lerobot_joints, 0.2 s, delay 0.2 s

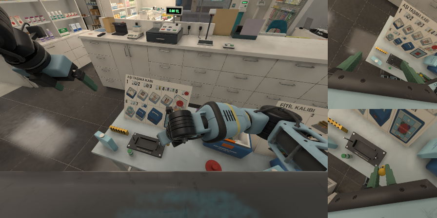R joints 78 23 -86 127 -126 92 71, 335 -19 164, 29 15 -94, 47 -88 0, 17. L joints 97 64 -58 125 -95 103 58, 405 299 397, 42 0 -91, -1 -100 0, 110. Torso joints 515. Base. Head 0 47. Camera 95 0 619, 68 0 -73, 0 -100 0
{"right_j1.pos": 77.5, "right_j2.pos": 23.3, "right_j3.pos": -85.5, "right_j4.pos": 126.5, "right_j5.pos": -126.2, "right_j6.pos": 92.3, "right_j7.pos": 71.4, "right_grip.pos": 16, "left_j1.pos": 96.9, "left_j2.pos": 63.5, "left_j3.pos": -58.4, "left_j4.pos": 125.5, "left_j5.pos": -94.8, "left_j6.pos": 102.7, "left_j7.pos": 57.6, "left_grip.pos": 100, "t1.pos": 514.7, "forward.pos": 0.0, "left.pos": 0.0, "turn_left.pos": 0.0, "pan.pos": 0.0, "tilt.pos": 47.0}

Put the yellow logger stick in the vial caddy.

{"right_j1.pos": 77.8, "right_j2.pos": 38.2, "right_j3.pos": -80.5, "right_j4.pos": 129.8, "right_j5.pos": -122.7, "right_j6.pos": 91.8, "right_j7.pos": 71.1, "right_grip.pos": 10, "left_j1.pos": 96.9, "left_j2.pos": 63.5, "left_j3.pos": -58.3, "left_j4.pos": 125.5, "left_j5.pos": -94.8, "left_j6.pos": 102.7, "left_j7.pos": 57.6, "left_grip.pos": 100, "t1.pos": 514.7, "forward.pos": 0.0, "left.pos": 0.0, "turn_left.pos": 0.0, "pan.pos": 0.0, "tilt.pos": 47.0}
